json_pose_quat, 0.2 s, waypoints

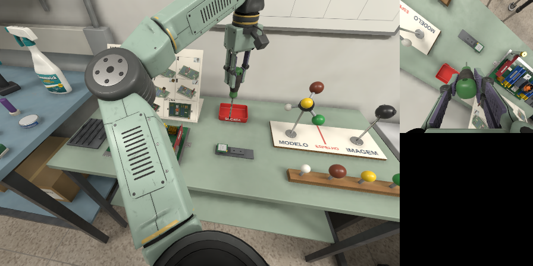R 749 -25 261, 0 0 -100, -58 81 0, 32. Base. Head 9 46. Camera 236 12 529, 69 11 -72, 15 -99 0
{"arm": {"position": [0.749, -0.025, 0.261], "rotation": [0.000, 0.306, -0.952, 0.001], "gripper": 0.032}, "base": [0.000, 0.000, 0.000], "head": [0.151, 0.800]}

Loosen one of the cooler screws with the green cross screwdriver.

{"arm": {"position": [0.715, 0.068, 0.267], "rotation": [0.002, 0.259, -0.966, 0.001], "gripper": 0.023}, "head": [0.145, 0.798]}
